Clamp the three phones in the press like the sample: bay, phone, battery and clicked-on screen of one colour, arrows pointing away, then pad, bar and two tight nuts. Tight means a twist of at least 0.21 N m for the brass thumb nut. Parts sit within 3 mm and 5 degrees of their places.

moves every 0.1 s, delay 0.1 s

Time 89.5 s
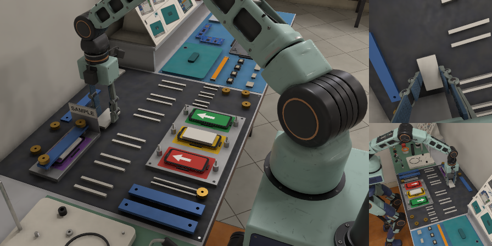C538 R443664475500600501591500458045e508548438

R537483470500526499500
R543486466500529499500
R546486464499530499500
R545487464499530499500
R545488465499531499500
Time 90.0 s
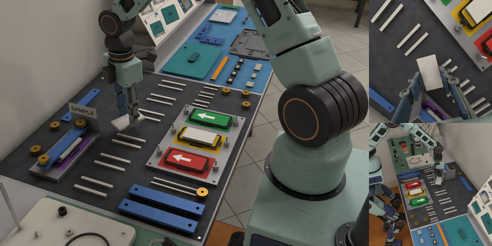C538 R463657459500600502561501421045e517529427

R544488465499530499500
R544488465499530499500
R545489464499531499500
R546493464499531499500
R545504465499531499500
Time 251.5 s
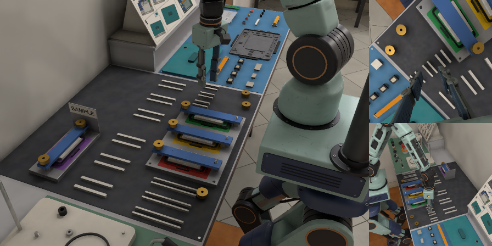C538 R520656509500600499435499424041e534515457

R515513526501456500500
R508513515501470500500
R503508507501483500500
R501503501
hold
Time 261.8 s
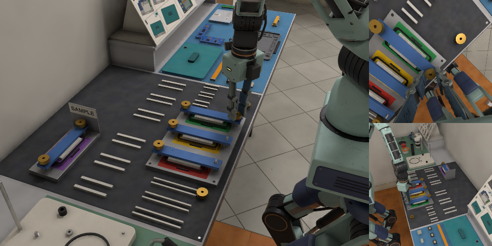C538 R538658465500600500587500550025e536523405

R500501500500534500500
R500501500500513499500
hold
hold
R500501500500496500514
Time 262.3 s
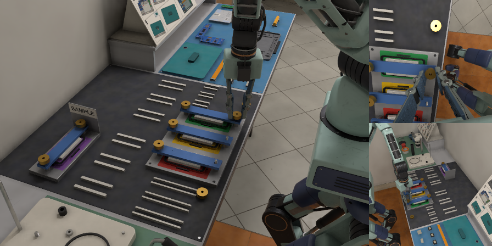C538 R538658465501600500600499499025e532528401

R500501500500489500510e501499500
R500501500500470499500
R501500500500451499500
R501500500500444500500
R500500500500443500500
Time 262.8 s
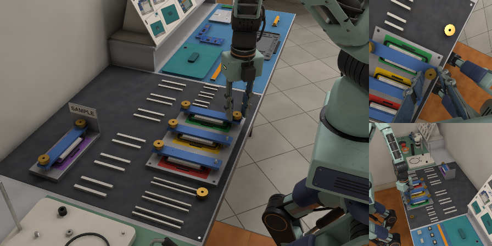C538 R538658465501600500587499550035e536523406

R500499500500441499500
R500499500499441499500
R500500500499443500500
R500500500500443500500
R500500500500442500500
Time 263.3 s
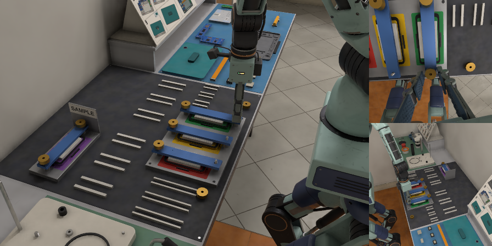C538 R538658465501600500495500600035e546515416

R500500500499442500500
R500500500499442500500
R500499500500442500500
R500499500500442500500
R500500500499442499500
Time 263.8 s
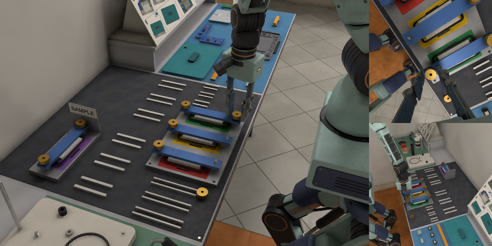C538 R538658465501600501409500540035e554511425

R500500500499443499500
R500500500500443500500
R500500500500442500500
R500500500499442500500
R500500500499442500500
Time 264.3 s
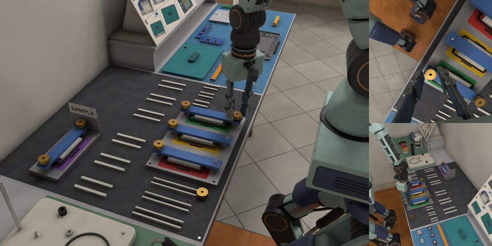C538 R538658465501600501422501438035e560510432

R500500500500442500500e507498509
R500500500500441500500
R500500500500443500500
R500500500499443500500
R500500500499442500500
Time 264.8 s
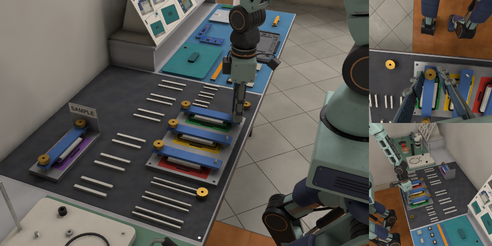C538 R538658465501600500509500400035e564509436

R500500500500441500500
R500500500500441500500
R500500500500443500500
R500500500500442500500
R500499500500442500500e508501507
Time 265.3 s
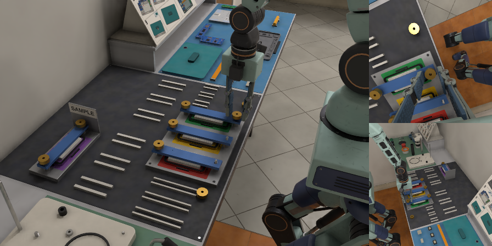C538 R538658465501600500593499462035e569509442

R500499500500447500500
R500500500500467500500
R501501500499488500500
hold
R500500500
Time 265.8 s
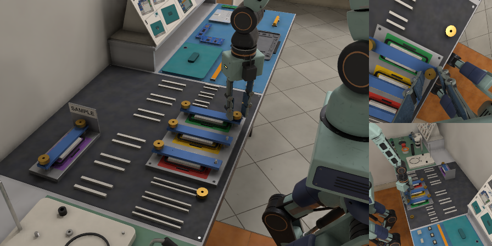C538 R538658465501600500594499535035e572510446

hold
hold
R500500500500504500483
R500500500500511500500
R500500500500530500500
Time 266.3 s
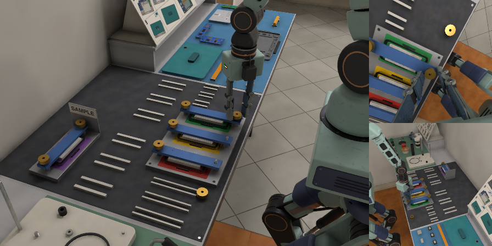C538 R538658465501600500595499531032e572510445

R500500500501548500500
R500500500501556500500
R500500500500557500500
R500500500500558500500
R501500500500557500500
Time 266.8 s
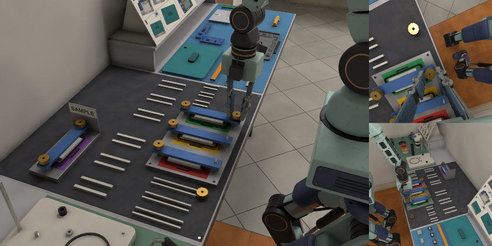C538 R538658465501600500575500434027e567509440

R501500500500558500500
R501500500500559500500
R501500500500559499500
R501500500500559499500
R501500500500558500500
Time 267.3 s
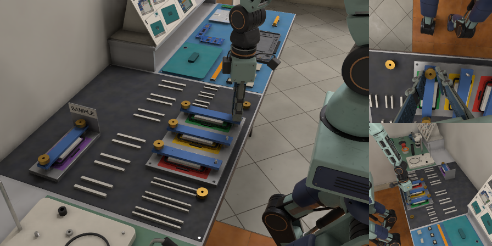C538 R538658465501600500475500403027e562509435

R501500499500557500500
R501500499500558500500e487502485
R501500499500558499500
R501500499500558499500
R501500499500558500500
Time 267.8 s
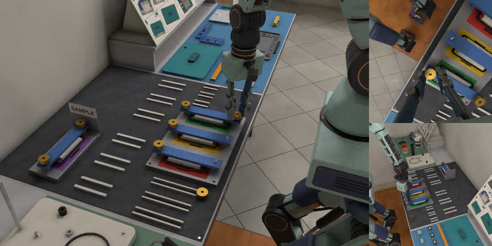C538 R538658465500600500403500477027e556511428

R500500499500558500500
R500500499500558500500
R500500499500558500500
R500500499501558500500
R500500499501557500500
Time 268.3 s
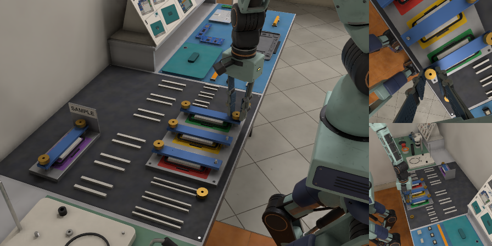C538 R538658465501600500436500577027e550513420

R500500499500557500500
R500500499500558500500
R500500499501558500500
R500500499501559500500
R500500500501558500500
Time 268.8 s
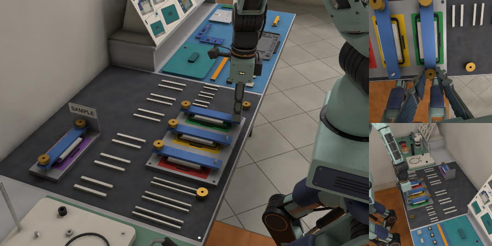C538 R538658465501600500539500592027e541518411

R500501500501557500500e480517478
R500501500501558500500
R500501500501557500500
R500501500500553500500
R500500500500533500500
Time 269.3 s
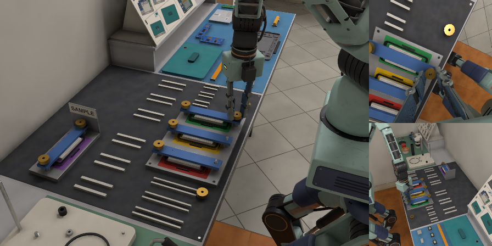C538 R538658465500600500599500510027e532527401

R500500500500511500500
hold
hold
R500500500500496500515
R500500500500489499508
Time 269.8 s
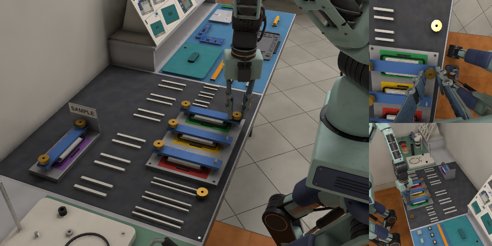C538 R538658465500600500600500501027e531528400

R500500500500470499500
R500500500500452500500
R501500500499444500500
R501500500500442500500
R500500500500442500500
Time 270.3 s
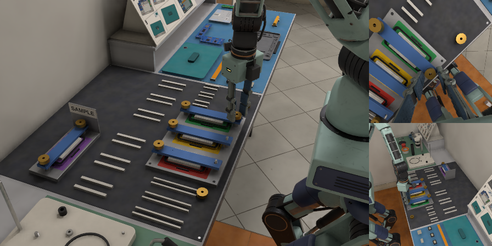C538 R538658465501600500573499569035e536522406

R500500500500442500500e515488516
R500500500500442499500
R500500500500442499500
R500499500499442500500
R500499500499442500500
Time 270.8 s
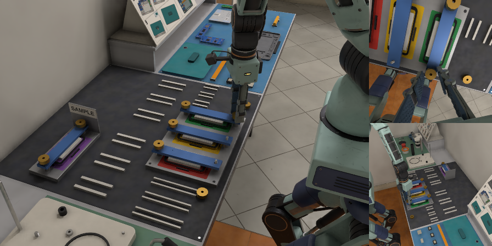C538 R538658465501600500461500592035e547514418

R500500500499442500500
R500500500500443500500
R500500501500441500500
R500500500500441500500
R500500500500442499500
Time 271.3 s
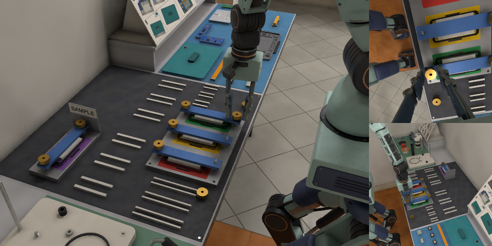C538 R538658465501600500402500518035e553511425

R500499500499443499500
R500500500499442500500
R500500500499443500500
R500500500500442500500
R500500500500442500500
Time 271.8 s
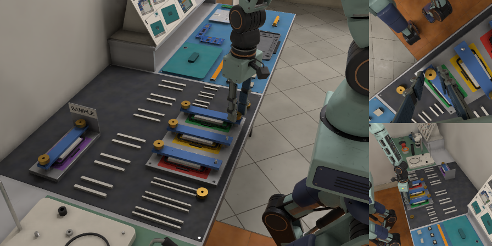C538 R538658465501600500448501415035e561510433

R500500500500442500500
R500500500500443500500
R500500500500442500500e508500508
R500500500499442500500
R500499500499443500500
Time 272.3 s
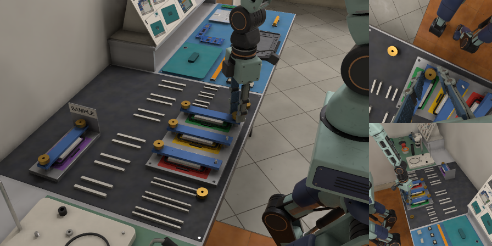C538 R538658465501600500552500415035e566509438

R500500500500443500500
R500500500500443500500
R500500500500441500500
R500500500500441500500
R501500499500447500500
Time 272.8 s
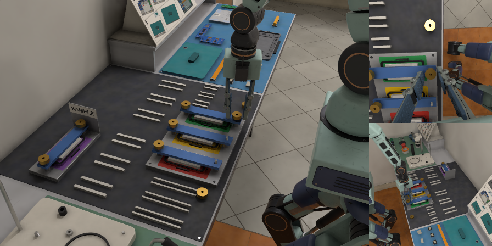C538 R538658465501600500600499497035e570509443

R500500500500468500500
R500500500500488500500
hold
R500500500
R500500500500502500483
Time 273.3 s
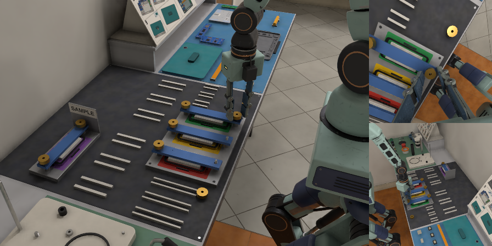C538 R538658465501600501593499537035e572510446

R500500500500505500500
R500500500500511500500
R500500500500529500500
R500500500500548500500
R500500500500557500500
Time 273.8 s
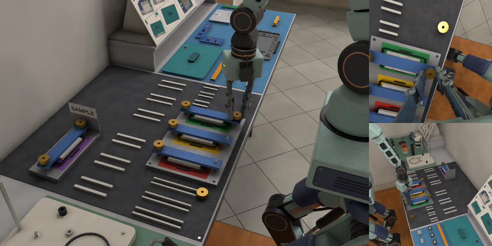C538 R538658465501600500600499505026e571510445

R500500500500557500500e489499487
R501500500500559500500
R501500500501558500500
R501500500501557500500
R501500500500557500500
